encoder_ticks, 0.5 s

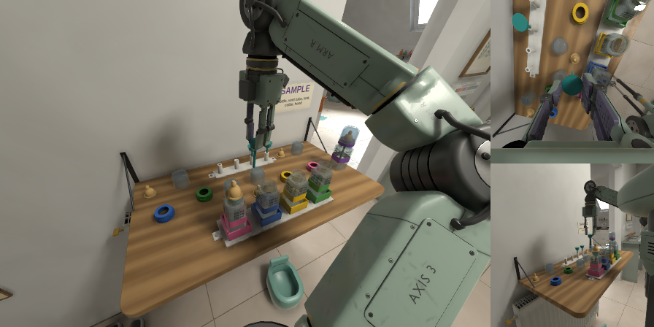R joints 42 122 -57 90 -54 115 100, 619 111 221, 3 4 -100, -54 -84 -5, 36. Torso joints 618. Base. Camera 241 26 405, 79 24 -57, 29 -96 0
2523,3433,1400,3076,1430,3351,3188,36,618,0,0,2048

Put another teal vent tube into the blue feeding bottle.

2690,3429,1510,3192,1525,3356,3202,33,618,0,0,2048
